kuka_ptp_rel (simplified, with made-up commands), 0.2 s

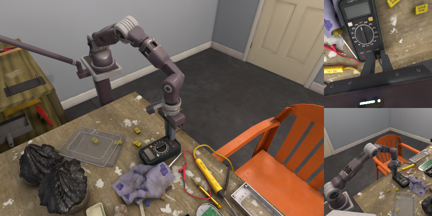R joints -3 61 19 68 -20 54 -65, 630 69 54, 0 1 -100, -100 0 0, 18. Camera 1057 -253 683, -62 41 -67, 55 83 0

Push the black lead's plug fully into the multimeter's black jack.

GRIP(22.9)
